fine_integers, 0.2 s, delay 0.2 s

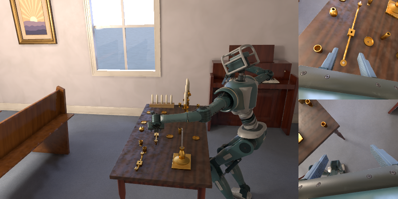R 308 -397 281, 41 0 -91, 1 -100 0, 110. L 387 605 145, 47 -53 -71, -74 -67 2, 51. Base. Camera -578 1775 930, 62 -71 -34, -76 -65 -3
30813,-39679,28076,30698,110,6663,11000,38739,60514,14493,24166,-10555,9904,5136,0,0,0

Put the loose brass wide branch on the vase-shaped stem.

30803,-39690,28068,30695,108,6661,11000,41937,59148,10464,23447,-11605,9578,5136,-2,-3,0
